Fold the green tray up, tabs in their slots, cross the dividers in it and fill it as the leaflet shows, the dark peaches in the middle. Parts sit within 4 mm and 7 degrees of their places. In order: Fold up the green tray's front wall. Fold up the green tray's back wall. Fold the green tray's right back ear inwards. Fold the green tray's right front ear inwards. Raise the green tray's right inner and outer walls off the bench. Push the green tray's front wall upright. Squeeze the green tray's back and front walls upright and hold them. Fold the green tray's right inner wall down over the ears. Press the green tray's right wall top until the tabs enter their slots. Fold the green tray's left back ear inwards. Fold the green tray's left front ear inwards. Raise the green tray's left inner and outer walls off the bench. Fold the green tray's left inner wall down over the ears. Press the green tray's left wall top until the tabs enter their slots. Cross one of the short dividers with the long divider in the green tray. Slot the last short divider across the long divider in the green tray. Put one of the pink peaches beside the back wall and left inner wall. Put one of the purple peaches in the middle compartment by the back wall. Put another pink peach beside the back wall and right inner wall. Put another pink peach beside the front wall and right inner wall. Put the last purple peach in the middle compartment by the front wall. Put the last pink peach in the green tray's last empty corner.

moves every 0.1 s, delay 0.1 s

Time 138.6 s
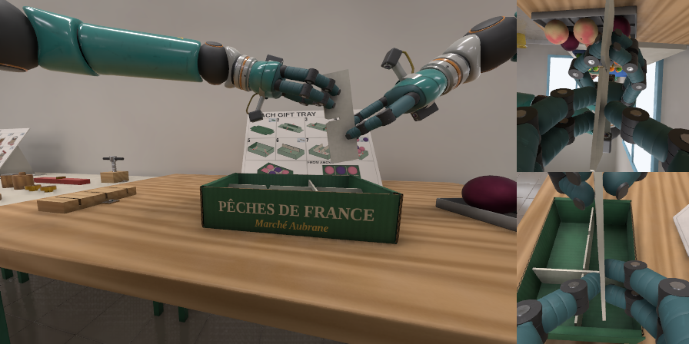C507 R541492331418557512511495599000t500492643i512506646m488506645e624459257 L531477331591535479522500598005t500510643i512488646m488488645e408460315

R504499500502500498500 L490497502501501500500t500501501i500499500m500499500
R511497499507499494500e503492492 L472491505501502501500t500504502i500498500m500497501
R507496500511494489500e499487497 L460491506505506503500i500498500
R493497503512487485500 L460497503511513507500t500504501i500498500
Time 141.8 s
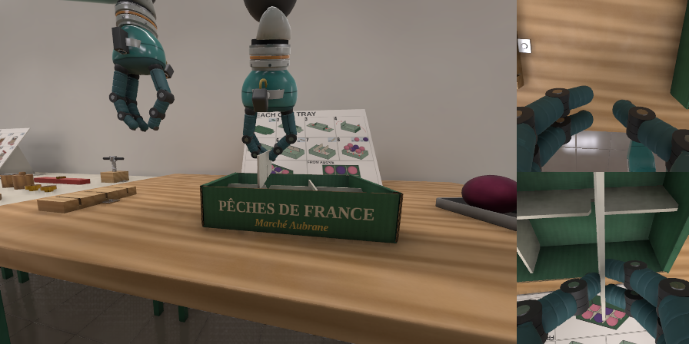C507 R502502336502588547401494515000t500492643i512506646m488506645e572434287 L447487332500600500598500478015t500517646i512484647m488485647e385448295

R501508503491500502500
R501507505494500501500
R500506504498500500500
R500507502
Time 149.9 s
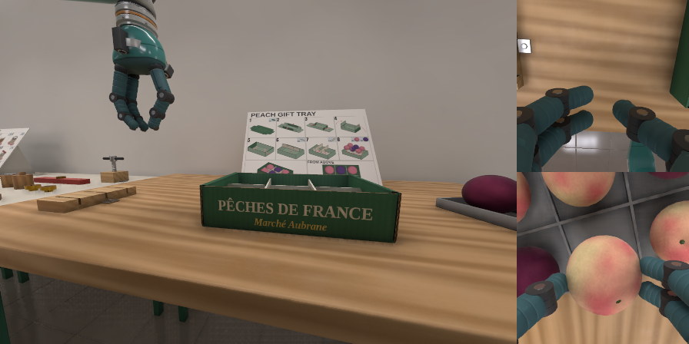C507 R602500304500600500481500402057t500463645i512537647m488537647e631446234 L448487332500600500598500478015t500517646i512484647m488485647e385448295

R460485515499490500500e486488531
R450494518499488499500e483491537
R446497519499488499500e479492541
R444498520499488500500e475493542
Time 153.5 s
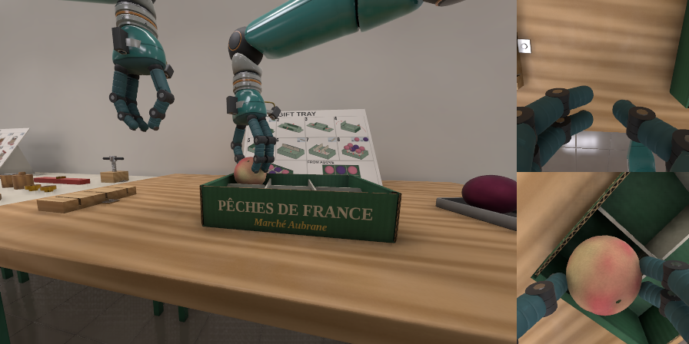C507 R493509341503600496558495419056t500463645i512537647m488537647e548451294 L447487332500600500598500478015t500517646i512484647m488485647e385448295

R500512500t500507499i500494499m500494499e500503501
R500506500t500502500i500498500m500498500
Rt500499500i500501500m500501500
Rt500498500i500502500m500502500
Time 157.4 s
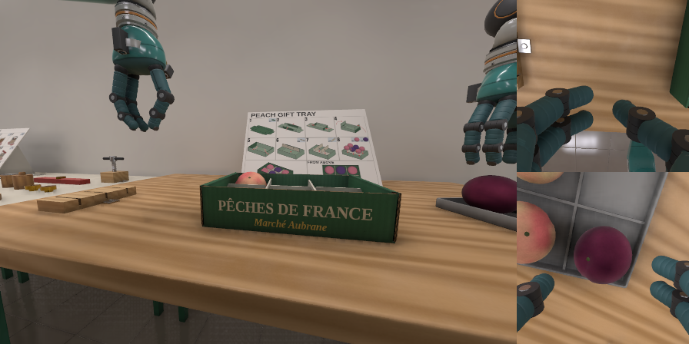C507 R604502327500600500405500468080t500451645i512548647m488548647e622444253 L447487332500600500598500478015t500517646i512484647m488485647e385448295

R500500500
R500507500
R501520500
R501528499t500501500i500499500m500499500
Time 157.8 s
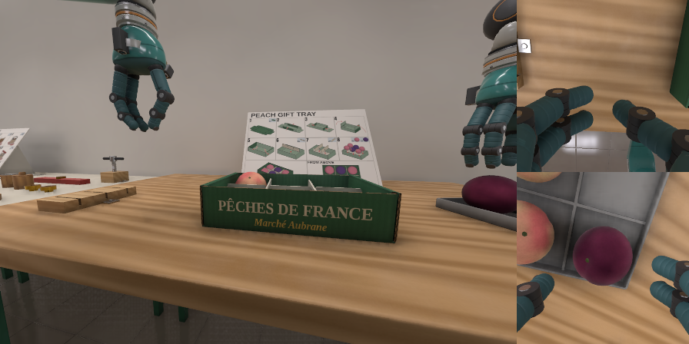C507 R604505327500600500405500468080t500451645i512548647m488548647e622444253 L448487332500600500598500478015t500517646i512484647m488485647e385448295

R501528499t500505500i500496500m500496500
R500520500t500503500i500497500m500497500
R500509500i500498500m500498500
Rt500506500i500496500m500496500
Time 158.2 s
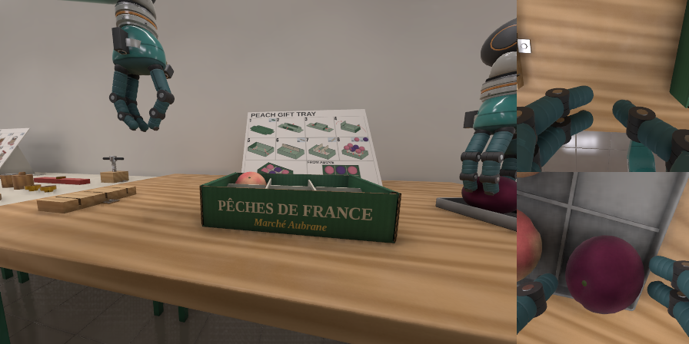C507 R604515326500600500405500468074t500454645i512545647m488545647e623448254 L448487332500600500598500478015t500517646i512484647m488485647e385448295

R500500500t500499500i500499500m500499500
Rt500503500i500495500m500495500
Rt500503500i500497500m500497500
Rt500512500i500489500m500489500
Rt500512500i500488500m500488500
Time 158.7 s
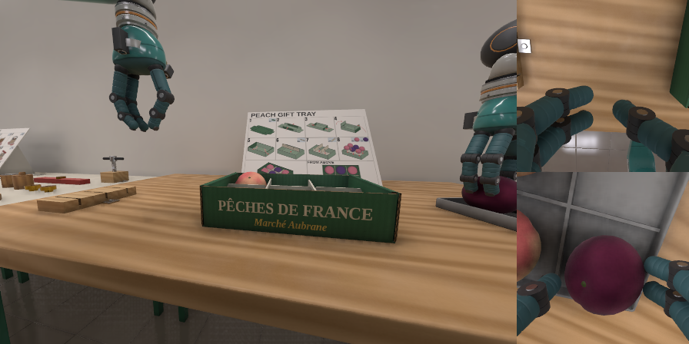C507 R604515326500600500405500468066t500458645i512541647m488541647e624448254 L448487332500600500598500478015t500517646i512484647m488485647e385448295

Rt500508500i500488500m500488500
Rt500503499i500499499m500499499
Rt500508498i500498499m500498499
Rt500512498i500496499m500496499
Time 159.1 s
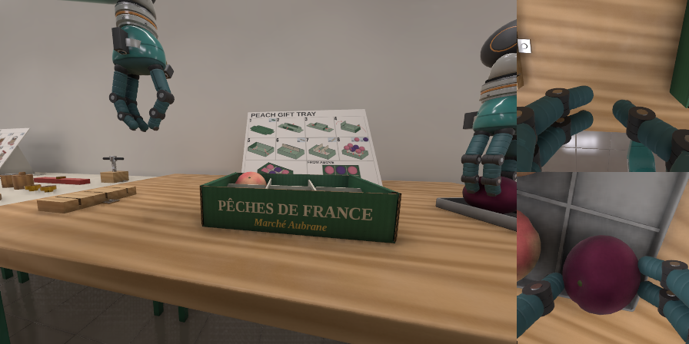C507 R604515326500600500405500468060t500460646i512537647m488537647e624448254 L448487332500600500598500478015t500517646i512484647m488485647e385448295

Ri500494499m500494499
Ri500491499m500491499
R500500500t500510499i500490499m500490499
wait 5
R500499499
hold
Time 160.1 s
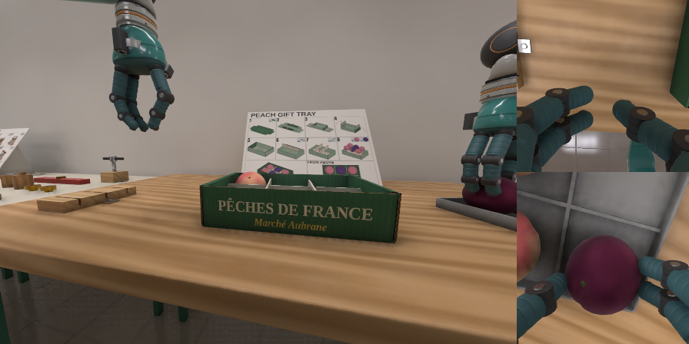C507 R604515326500600500405500468056t500463646i512536647m488536647e624448254 L448487332500600500598500478015t500517646i512484647m488485647e385448295

hold
hold
R500493500
R500486500
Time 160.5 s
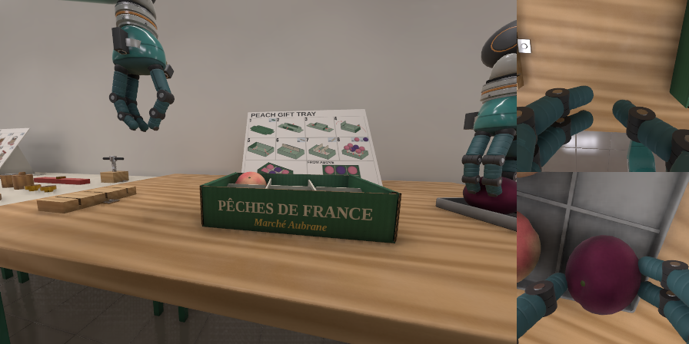C507 R604515326500600499405500468056t500463646i512536647m488536647e624448254 L448487332500600500598500478015t500517646i512484647m488485647e385448295

R500478500e498491498
R499470500e497488497
R494463501e494485500
R488462502
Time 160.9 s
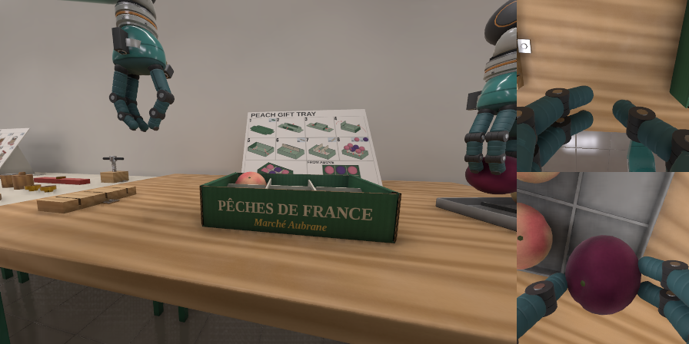C507 R604504326500600500405500468056t500463646i512536647m488536647e623445253 L447487332500600500598500478015t500517646i512484647m488485647e385448295

R473472504500497500500
R458485505500495501500
R447493506499494501500
R443496507499494501500e479492523
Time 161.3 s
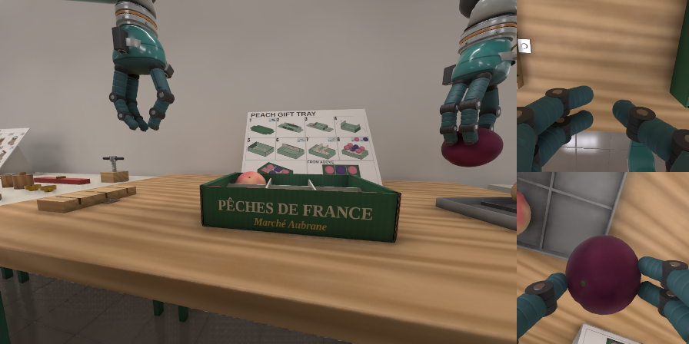C507 R589493328499600500407499463056t500463646i512536647m488536647e619440257 L448487332500600500598500478015t500517646i512484647m488485647e385448295

R442498508500494501500e476491524
R442498507500495501500e475494524
R442498507500495501500e471496527
R442498508499494501500e468496526
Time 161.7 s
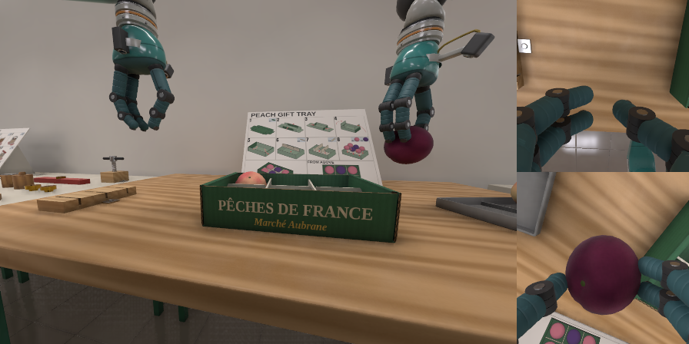C507 R563493331498600499410498455056t500463646i512536647m488536647e609437268 L448487332500600500598500478015t500517646i512484647m488485647e385448295

R442498508499494502500e465496525
R443499507500494502500e464498523
R444502507500494501500e462502523
R444506507500495501500e460504522
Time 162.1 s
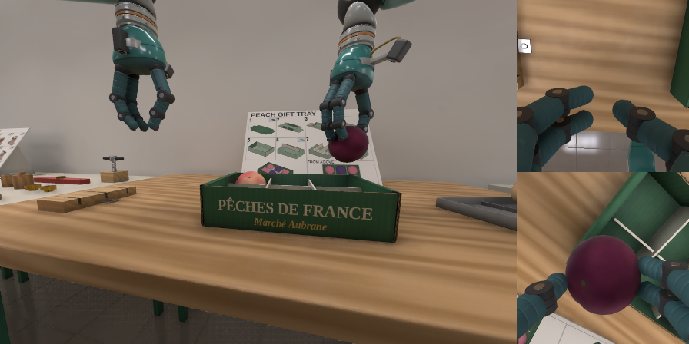C507 R538492334497600497415496447056t500463646i512536647m488536647e593435279 L447487332500600500598500478015t500517646i512484647m488485647e385448295

R443510507500496501500e458506520
R448512507500496501500e459506516
R469508504
R491502501
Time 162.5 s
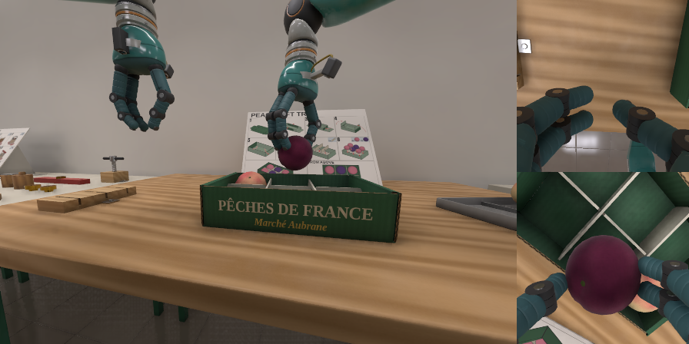C507 R515497337496600496419495442056t500463646i512536647m488536647e575438288 L448487332500600500598500478015t500517646i512484647m488485647e385448295

hold
hold
hold
hold
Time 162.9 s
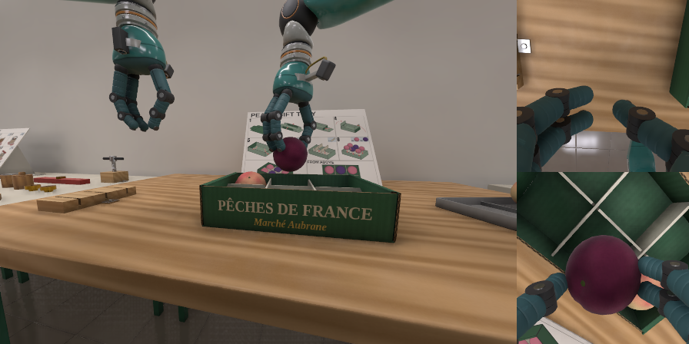C507 R514497337496600497419495442056t500463646i512536647m488536647e573438288 L448487332500600500598500478015t500517646i512484647m488485647e385448295

R501505501500501500500
R503512502500502500500
R503518501
R502520501
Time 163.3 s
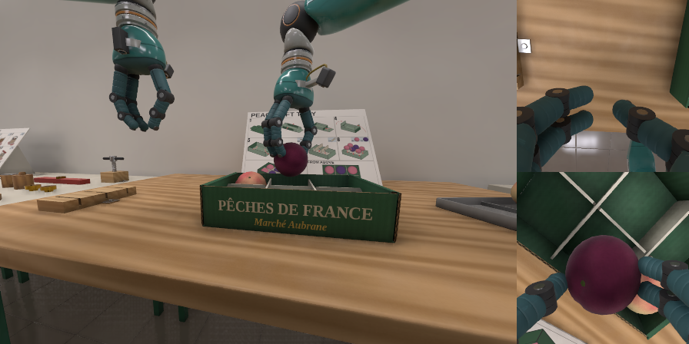C507 R515501338496600497418495443056t500463646i512536647m488536647e573440289 L448487332500600500598500478015t500517646i512484647m488485647e385448295

R500521501
R500521500
R500518500
R500512500t500508499i500495499m500494499e500503501
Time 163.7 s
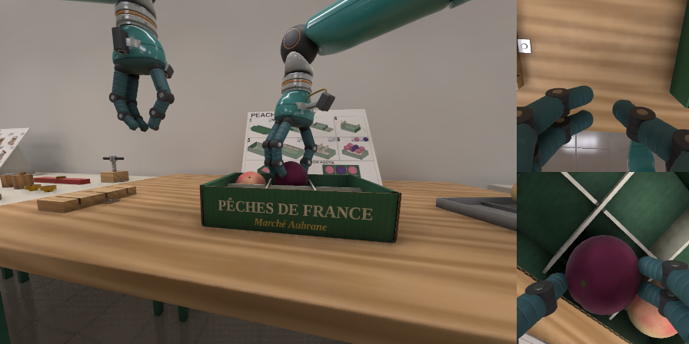C507 R515510338496600497418495443056t500463646i512536647m488536647e574445290 L447487332500600500598500478015t500517646i512484647m488485647e385448295

R500506500t500503500i500498500m500498500
Rt500499500i500501500m500501500
Rt500498500i500502500m500502500
hold
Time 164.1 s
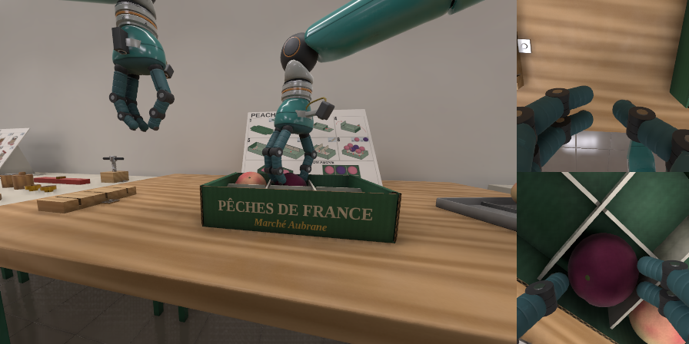C507 R515513338496600497418495443056t500463646i512536647m488536647e574446291 L448487332500600500598500478015t500517646i512484647m488485647e385448295

hold
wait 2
R500494499
R500485498t500496500i500504500m500504500
R503473496t500490500i500510500m500510500
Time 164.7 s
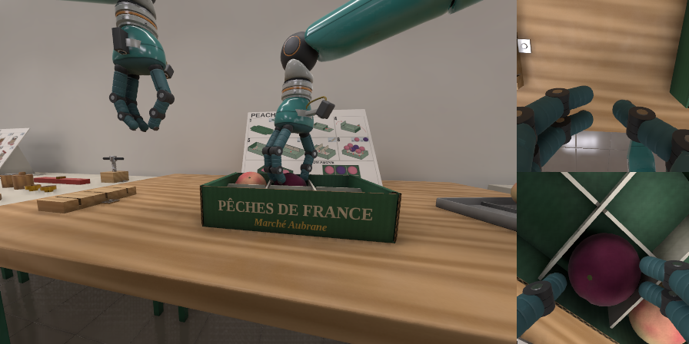C507 R515512338496600497418495443060t500461646i512538647m488538647e575445291 L448487332500600500598500478015t500517646i512484647m488485647e385448295

R510466492500501500500
R526474483500503499500e527480483
R542487474500505499500e543483476
R550494469500505499500e551490471
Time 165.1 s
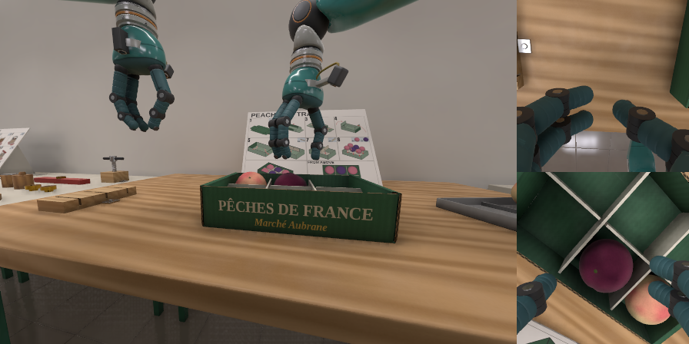C507 R521500334496600497417495445078t500452646i512547647m488547647e581438286 L448487332500600500598500478015t500517646i512484647m488485647e385448295

R551496468500505499500e550494468
R551496468500505499500e547496465
R551496468500505499500e544498462
R551496468500505499500e541501459
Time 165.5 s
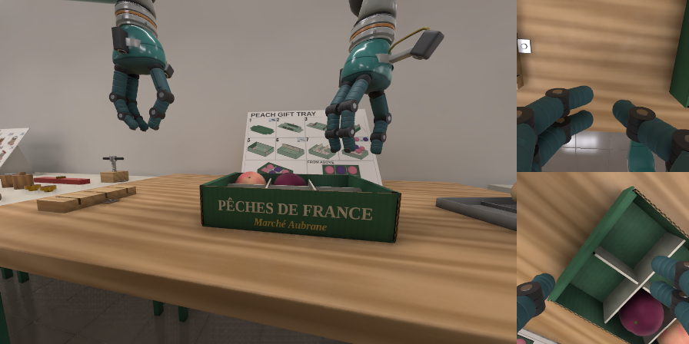C507 R543497320497600499412497452079t500451646i512547647m488547647e603435272 L448487332500600500598500478015t500517646i512484647m488485647e385448295

R550496468500505499500e537503457
R550497468499505499500e534505454
R550498468499504499500
R551501468500504499500
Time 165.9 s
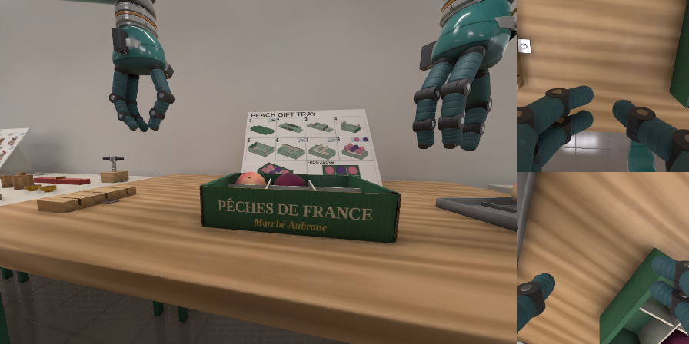C507 R568496304498600500409498460079t500451646i512547647m488547647e623437246 L447487332500600500598500478015t500517646i512484647m488485647e385448295

R551504469500504499500
R550508469500504499500
R549510469500503499500
R549512469500503499500
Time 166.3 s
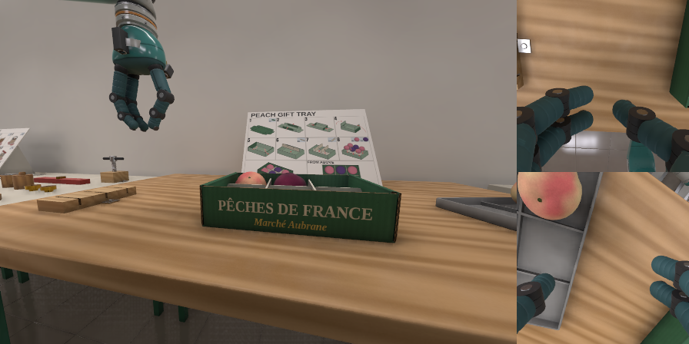C507 R588497292499600500407499465079t500451646i512547647m488547647e631443228 L447487332500600500598500478015t500517646i512484647m488485647e385448295

R546512471499503499500
R528508482
hold
R500500501500500499500
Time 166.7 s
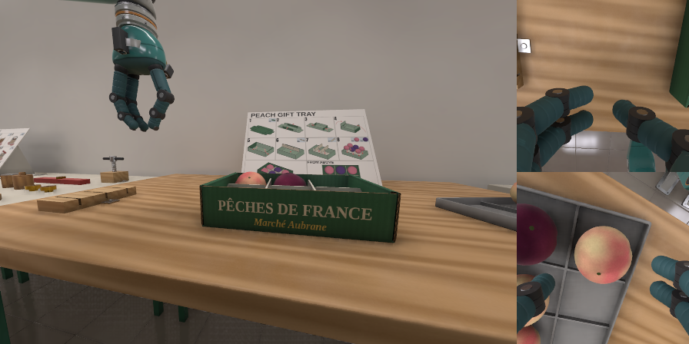C507 R606502280499600500405499468079t500451646i512547647m488547647e633450210 L448487332500600500598500478015t500517646i512484647m488485647e385448295

hold
R500502500
R499513500
R498524501t500505500i500496500m500496500
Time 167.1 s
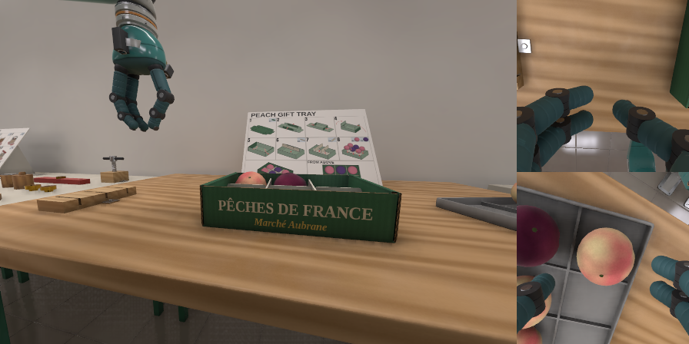C507 R606502280500600500405500468079t500451646i512547647m488547647e634450210 L447487332500600500598500478015t500517646i512484647m488485647e385448295

R498528501t500504500i500498500m500498500
R499526500t500507500i500495500m500495500
R500515500t500499500i500499500m500499500
Rt500503500i500495500m500496500
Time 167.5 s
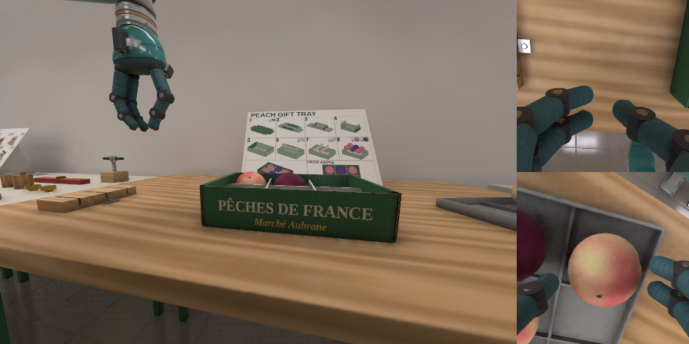C507 R606513280500600500405500468073t500455646i512545647m488545647e634450210 L448487332500600500598500478015t500517646i512484647m488485647e385448295

R500500500t500499500i500499500m500499500
Rt500503500i500496500m500496500
R500500500t500511500i500489500m500489500
Ri500488500m500488500
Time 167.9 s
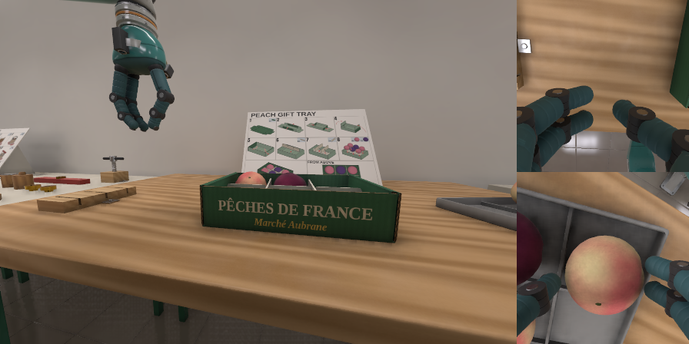C507 R606515280500600500405500468064t500459646i512540647m488540647e634450210 L448487332500600500598500478015t500517646i512484647m488485647e385448295

Rt500512500i500488500m500488500
Rt500503499i500499499m500499499
Rt500507498i500497499m500497499
Rt500511498i500495499m500495499
Rt500510498i500493499m500493499
